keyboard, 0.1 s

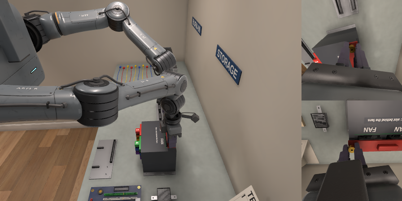R 61 612 556, 0 100 0, -19 0 98, 17. L 58 613 740, 0 100 0, 92 0 -40, 17. Base. Camera 806, -2 58 82, 100 4 0

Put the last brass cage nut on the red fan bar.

R> e13 x16 L> e13 x16
